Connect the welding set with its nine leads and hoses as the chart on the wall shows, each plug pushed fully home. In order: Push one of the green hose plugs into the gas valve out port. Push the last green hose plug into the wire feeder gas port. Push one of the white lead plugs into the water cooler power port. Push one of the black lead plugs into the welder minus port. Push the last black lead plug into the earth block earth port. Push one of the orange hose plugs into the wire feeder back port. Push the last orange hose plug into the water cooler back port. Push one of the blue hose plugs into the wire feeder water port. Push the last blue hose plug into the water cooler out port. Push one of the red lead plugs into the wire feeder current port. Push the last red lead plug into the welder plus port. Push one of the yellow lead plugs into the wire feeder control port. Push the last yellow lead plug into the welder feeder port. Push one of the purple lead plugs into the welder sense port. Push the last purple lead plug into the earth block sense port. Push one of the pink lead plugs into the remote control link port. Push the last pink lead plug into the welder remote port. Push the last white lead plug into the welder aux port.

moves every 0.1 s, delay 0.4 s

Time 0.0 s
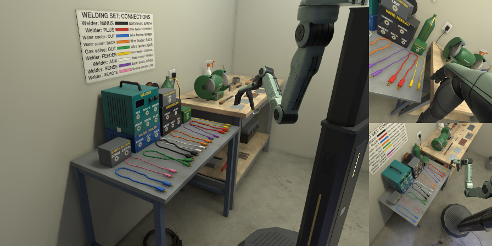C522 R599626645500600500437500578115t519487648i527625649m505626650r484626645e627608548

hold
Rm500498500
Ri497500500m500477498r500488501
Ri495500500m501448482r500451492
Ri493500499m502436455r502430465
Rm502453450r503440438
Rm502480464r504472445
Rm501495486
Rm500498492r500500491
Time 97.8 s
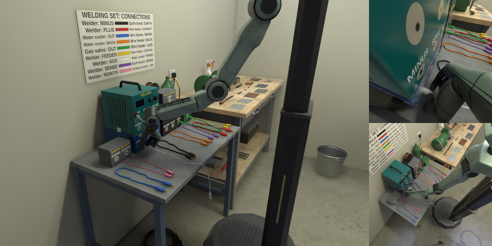C522 R441664570451587498549529582001t524541628i525568630m508554576r486552568e537575545

Rt499500500i500499500
Rt500499500i500501500
hold
Rt500500499i500500499
Rt500499499i500500499
Rt500495500i500504500m500500501r500500501
R500500500t499492501i499510500m500499506r500498505
Ri499510500m500498509r501497508
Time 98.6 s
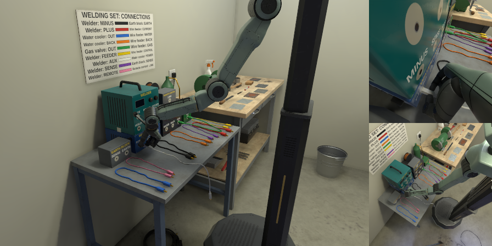C522 R441664569451587498549529582004t524539628i524570631m508554576r486552568e537575545

Rt499498501i499505500m500498509r501497508
R501498500t499502500m500500507r500499506
R503496500i500499500m500501505r500500504
R506492498
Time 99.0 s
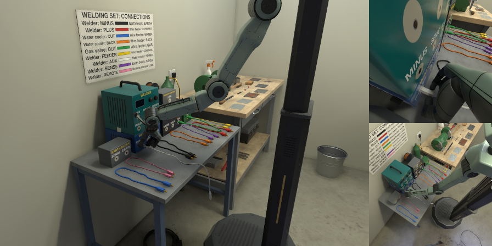C522 R441664569451587498549529582015t523532628i523579630m508553581r486549572e537575544

R509486496
R513479493r500500501
R519474489
R526471485500499499500
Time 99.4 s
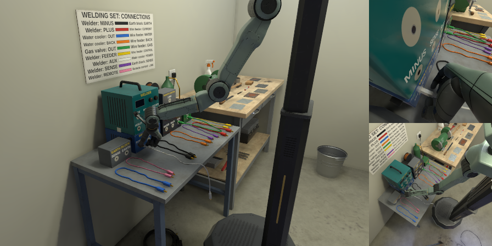C522 R443662569451587498549529582014t522533629i523580630m508553589r487548579e540576544

R533470481
R539472478500499498500
R544476478500498497500
R544484482500497496500
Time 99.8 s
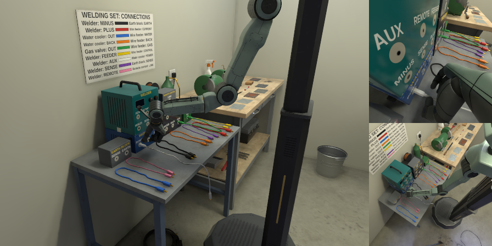C522 R451651564451587498549529582013t522534628i523579630m508553589r487548580e552581543

R540494487499496495500
R532503493499496494500
R523511498500495494500
R515514501500496494500
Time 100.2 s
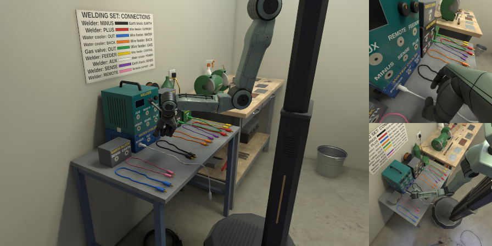C522 R469640554454589497547527584013t522534628i523579630m508553589r487548580e569585543

R509513503499497495500
R504508503499498497500
hold
hold
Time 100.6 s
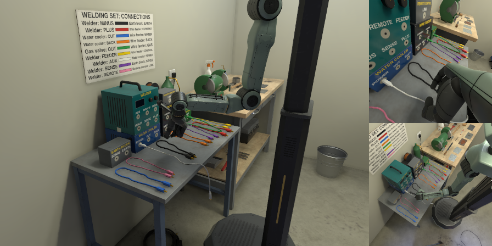C522 R481644552463592493544524587013t522534628i523579630m508553589r487548580e576586544

hold
hold
hold
Rt500499502i499501503
Rt501492510i498510512
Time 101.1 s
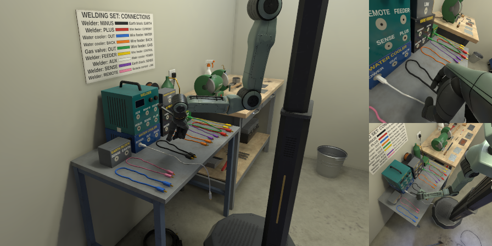C522 R482646553465593492543524587013t522534628i523579630m508553589r487548580e577586544

Rt501479519i496527519
Rt501463517i497536514
Rt500464509i499532505
Rt497476501i501515500
Ri501507499
Rt497496499
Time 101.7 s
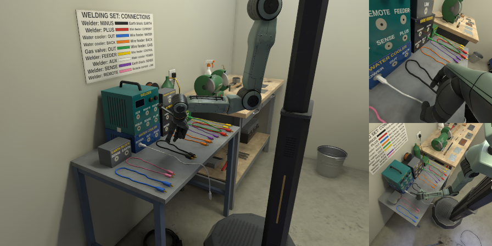C522 R482646553465593492543524587048t523512647i519607650m508553589r487548580e577586544

hold
R503500499500499499500t499504501i500497501
R509498497500498498500t500509501i500493501
R520496493501497497500t500511501i500490501
R532494489501496494500t500510500i500490500
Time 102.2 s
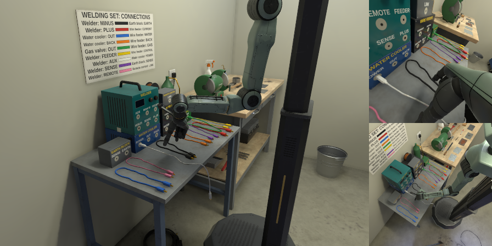C522 R482646553465593492543524587082t520487648i520624649m508553589r487548580e577586544

R537496487500495493500i500491500
R537502487500494493500t500504499i500490500
R531510490500495493500t499503498i499490500
R521517493499497495500t499506500i499489500
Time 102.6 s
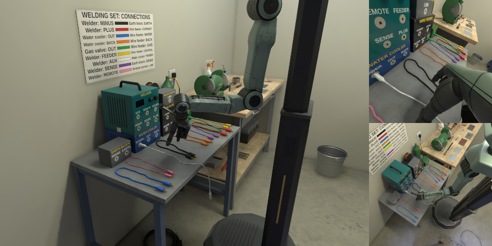C522 R488645551469595492541521589069t520496649i520615650m508553589r487548580e582586545

R511519496499498497500t500509500i500490500
R504516499t500510500i500495500
R501509500t500510500i500496500
R500504500t500502500i500495500
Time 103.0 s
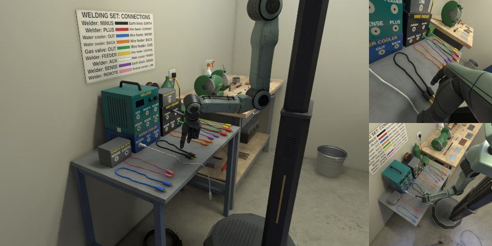C522 R503647545479597490536517592055t519504649i519602650m508553589r487548580e590586548

Rt501514499i502482498m500500498r500500498
Rt500501500i500501500m500500501r500500501
Rt500501500i500504500m500500501r500500501
Rt500497500i499509501r500500501
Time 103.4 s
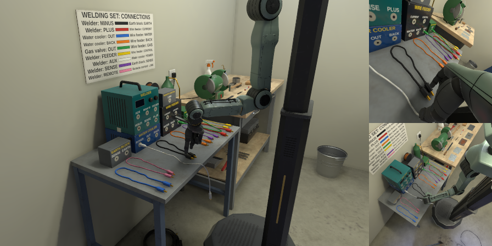C522 R505653544481598489535517592039t519515649i519594650m508553589r487548580e590586548

hold
hold
hold
R496507502
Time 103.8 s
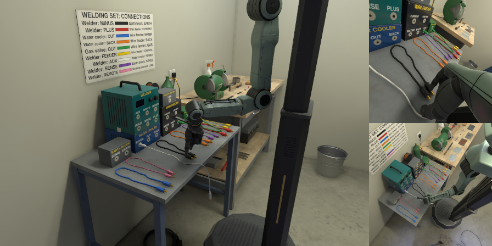C522 R505653544481598489535517592035t519518649i520592650m508553590r487548580e590586548

R493514504
R494517503
R496515502
R498511501
R500508501
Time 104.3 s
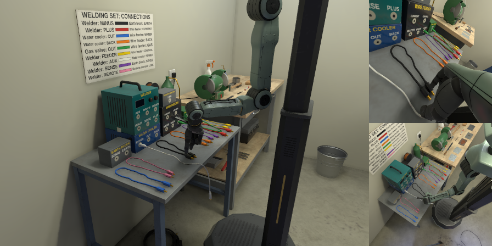C522 R504655545481598489535517592035t520519649i520593650m508553590r487548580e589586547

R503505502
R504503503
R506505504i500501500
R507506506
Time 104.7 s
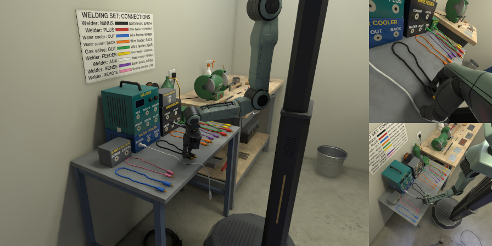C522 R502661546481598489535517592035t520519649i520593650m508553590r487548580e587586547

R509506508
R510503508
R508495506
R503486503
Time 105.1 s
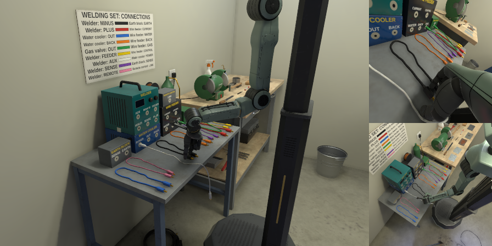C522 R504663547481598489535517592035t520519649i520593650m508553590r487548580e590586547

R500482501
R500483500
R500490499
hold
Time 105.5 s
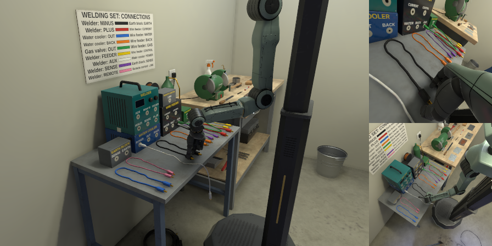C522 R508662550481598489535518592036t520519649i520594650m508553590r487548580e594586548

R499500500
hold
hold
hold
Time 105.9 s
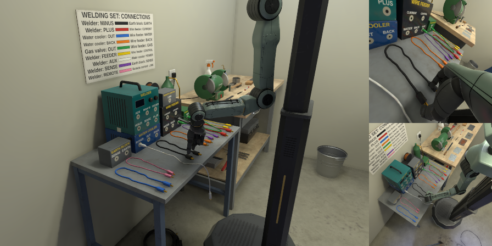C522 R508657550481598489535518592036t520519649i520594650m508553590r487548580e594586549

R496498501501497500500t500504500i500496500
R491496502501492499500t500507500i500493500
R484493503501486499500t500510500i500490500
R477491504501480499500t500504500i500495500
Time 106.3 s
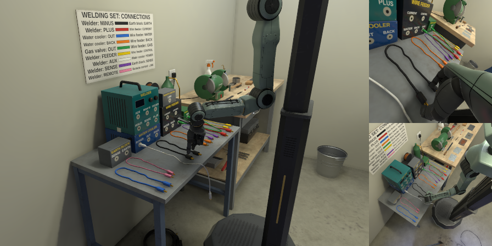C522 R507657550481598489535517592036t520519649i520594650m508553590r487548580e594586548

R471488505502475498500t500503500i500495500
R467486505503472498500t500499500i500498500
R466486505504471499500t500506499i501491499m500500498r500500499
R466486505504470499500t500501500i500499500m500499500r500500499
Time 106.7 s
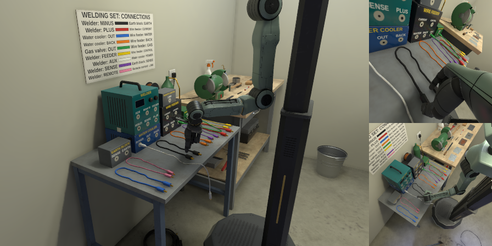C522 R501654551485598487516516597023t520527649i520585650m508553590r487548580e592586548

R466485505504470499500t500502500i500498500r500500499
R467486505504470500500i500503500m500500501r500500501
R469486505503470501500i500502500r500500501
R473486506503471502500
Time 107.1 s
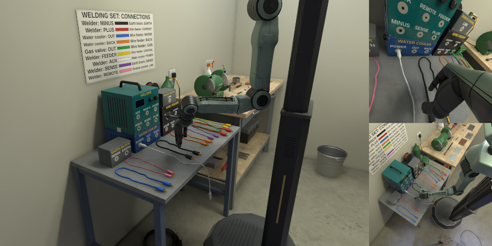C522 R487648554495599487473511596017t520530648i520579650m508553589r487548579e587586546

R482487507502472503500
R491488509501473503500
R500490510500475504500
R507491510499477504500
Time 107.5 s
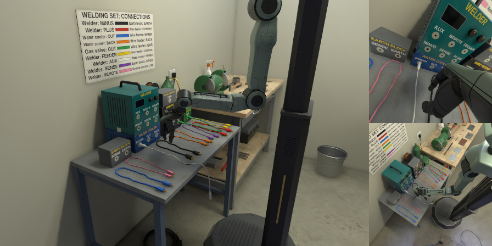C522 R474642557501600491433507574019t520529649i520582650m508552590r487548580e583586546

R511493511498478504500
R511493511497478504500
R511493511497479503500
R511493512498479502500
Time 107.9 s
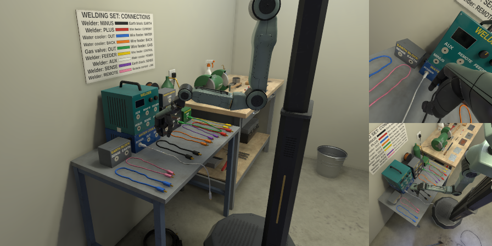C522 R473637561500600492410503543019t520529649i520582650m508552590r487548580e587586545

R512492512497477502500
R512491513497476503500
R513493513496475502500
R515495511495473501500
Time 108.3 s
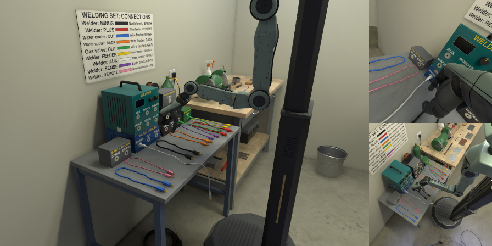C522 R478634566499599488401500511019t520529649i520582650m508552590r487548580e589586544

R516502505493474498500
R517511498492477496500
R518521488490481493500
R519529480490483490500
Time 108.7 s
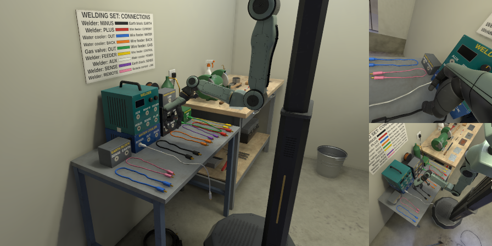C522 R484631571500598482404495473019t520529649i520582650m508552590r487548580e583586546

R519534475490485489500
R519535473490486489500
R517532476491487490500
R515529479493489490500
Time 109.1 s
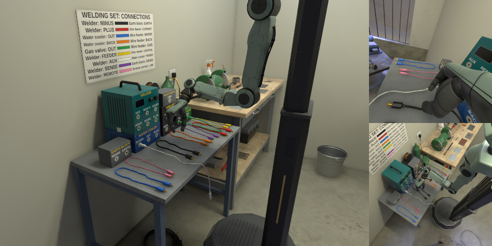C522 R492639566515594471416496446019t520529649i520582650m508552590r487548580e576586552

R511521484495492493500
R507513490497495496500
R504506495498498498500
hold
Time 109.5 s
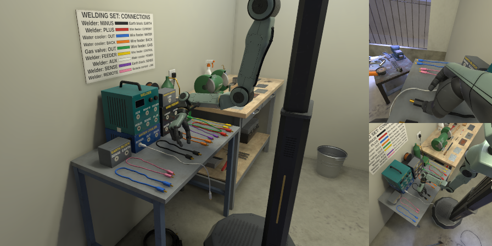C522 R500653554535586463428500431019t520529649i520582650m508552590r487548580e569584555

R500500500
hold
hold
R500504500
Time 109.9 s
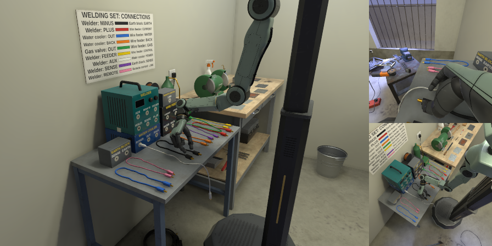C522 R503657551541583461431500427019t520529649i520582650m508552590r487548580e567584556

R500509500
R500514501500499500500
R500518501
R501518500
R501514500
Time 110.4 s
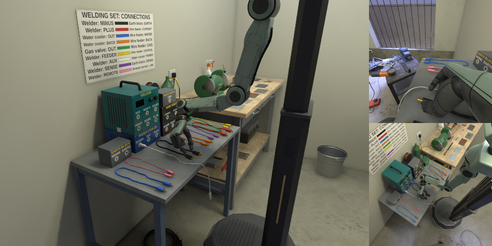C522 R503659551540583461431500427019t520529649i520582650m508552590r487548580e566584557

R500509500
R500506500
R500503500
hold
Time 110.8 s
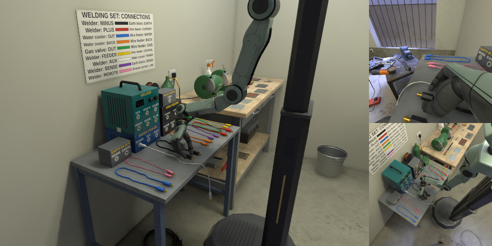C522 R503666551541583461432500427019t520529649i520582650m508552590r487548580e563583559

Rt498500500
Rt497500500i499500500
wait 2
Rt498503500i500497500
Rt498504500i500495500
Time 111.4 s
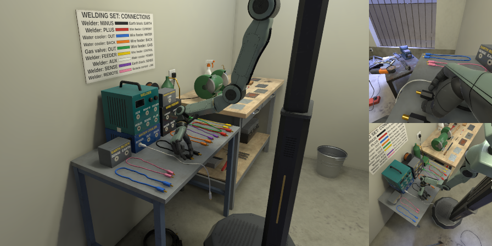C522 R503667551541583462432500427019t521530649i520582650m508552590r487548580e562583559

hold
Rt498505500i500495500
Rt498505500i500495500
Rt498506500i501495500
Rt498506500i501494500
Rt498507499i501494500
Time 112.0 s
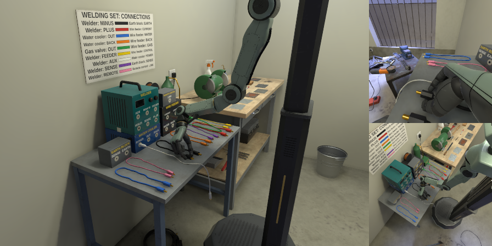C522 R503667552541583462432500427015t521531649i520578650m508552590r487548580e562583559

Rt498509498i501493498
Rt500525491i504479491m500500497r500500497
Rt502539484i507465483m500499496r500500496
Rt503543480i507461479
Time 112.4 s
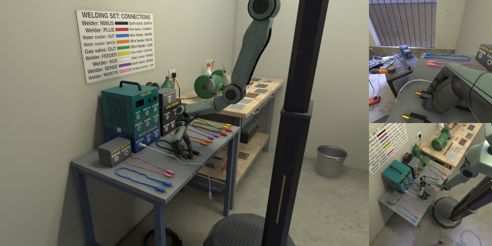C522 R503667552541583462432500427010t522534650i521573651m508552590r487548580e562583559

R500499499m500500496r500500496
R500494499t503542481i508461480m500500496
R500487499t503538483i507463481m500500496r500500497
R501481500t502532488i505469487m500500496r500501497
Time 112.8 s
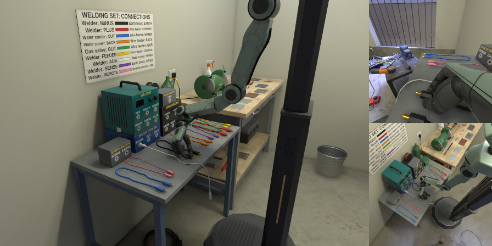C522 R503667552541583462432500427006t522537649i521571650m508552586r487548576e562583559

R501480500t501524492i504476491m500500496r500501497
R500484500t501521493i504479492m500500496r500501497
R500491500t502525491i505474489m500500497r500501497
Rt502525492i504475490m500501497r500501497
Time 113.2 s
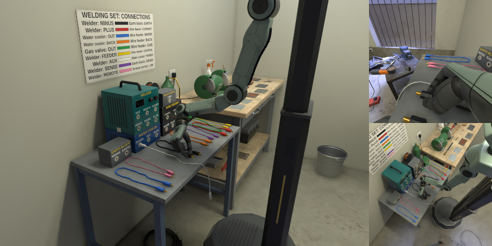C522 R503662551541583462432500427006t521537649i521572650m508552581r487549572e565584558

Rt502519494i501480492
Rm500502498r500502498
R500499500t504520494i503481493
R500498500499501499500m500501500r500501500
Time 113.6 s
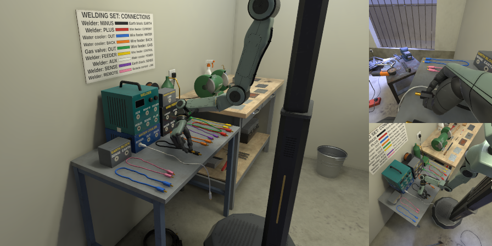C522 R503658551541583462432500427006t520537649i525572650m508552577r487550569e567584557

R500494501498503498500
R500488503495506497500
R502480505491511495500
R503472507487515492500
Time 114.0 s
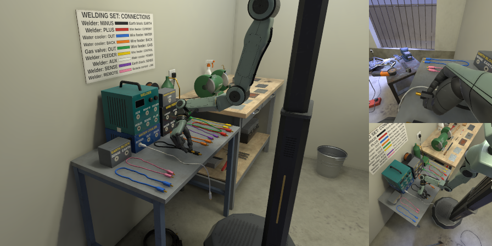C522 R503657551541582461431500427008t521536649i521572650m508554575r487552567e566584557

R504467508484519491500t503522493i503480493
R505463508482521491500t504526491i505475490
R506462507480521493500t504531489i505471488
R506462507480521494500t505534486i506467485
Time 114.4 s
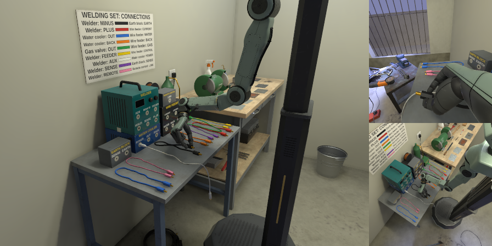C522 R503648553539573445421497439008t521536649i521572650m508554575r487552567e569584557

R507463507479521496500t506538484i503464481
R507462506479520497500t508541482i505460479
R507458505480518498500i508461479
R506452504481515499500t508541481i508461480
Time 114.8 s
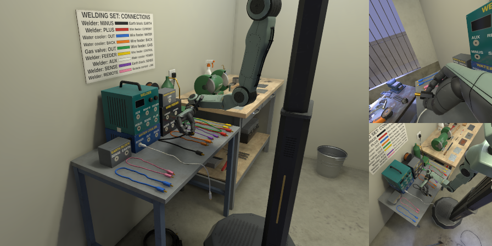C522 R505631555523550417405492470007t520537649i525572650m508554576r487552567e576585554

R505446504483511498500
R503439505485506498500
R502433506486502498500
R502429506487500497500
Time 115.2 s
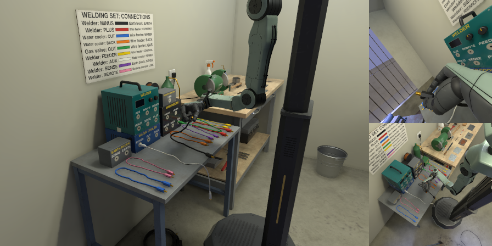C522 R507611557498524403401489499007t521537649i521572650m508554576r487552567e585586545

R501428506487500497500
R498428505485499497500
R494429504484498497500
R489429502483497496500
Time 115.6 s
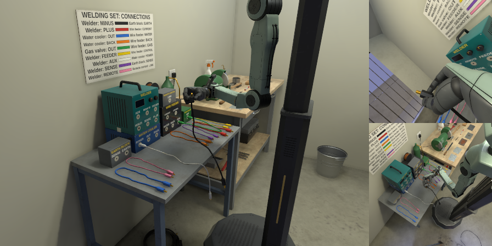C522 R508582559492505400400494507007t524537649i521572650m508554576r487552567e587586541

R482430499481497495500
R476431496481497495500
R472431492481498495500
R469435488482499495500t503541482
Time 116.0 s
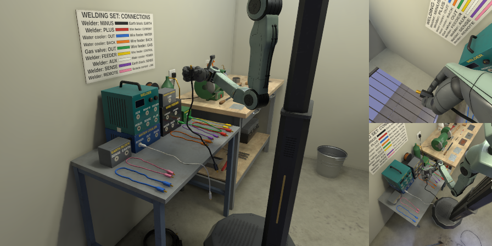C522 R506549561494484402400500506007t524537649i521572650m508554576r487552567e584586546

R468446485484502496500
R467459482488506497500
R467475478492511498500
R468488476495516499500
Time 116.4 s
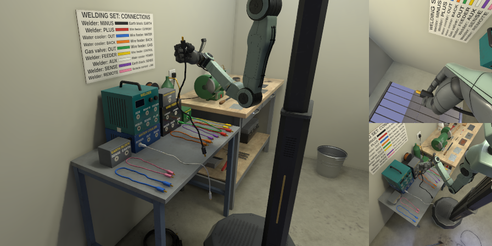C522 R494519559496459409400508501007t524537649i521572650m508554576r487552567e578586553

R470497475497521499500
R473501476499522499500
R480502481500520499500
R484503486500517499500
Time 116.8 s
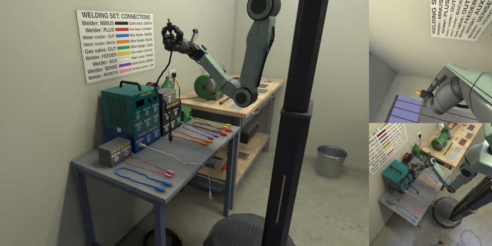C522 R478506550484448416401510513007t523537649i521572650m508554576r487552567e576586551

R485503487499516498500
R487503489499514498500
R491503491500511498500
R493503494501509498500
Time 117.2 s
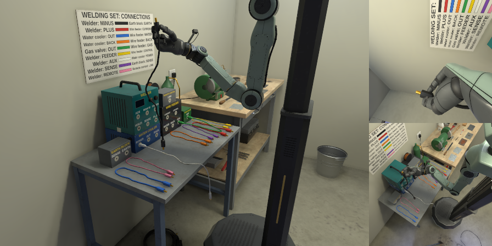C522 R467507543460448424409511540007t523537649i521572650m508554576r487552567e583586546

R493503495501508498500
R493504496500507498500t502540482i508460479
R493504495500507497500
R492504495500507497500
